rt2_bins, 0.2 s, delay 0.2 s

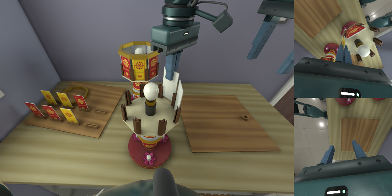R 382 -211 372, 0 0 -100, 93 37 0, 56. L 416 -23 305, 0 -1 -100, -74 67 0, 1. Base. Head 6 41. Camera 113 9 482, 75 8 -66, 11 -99 0

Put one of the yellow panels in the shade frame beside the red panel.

0 128 128 128 128 128 128 125 128 128 127 128 128 128 222 128 128 128 128 128
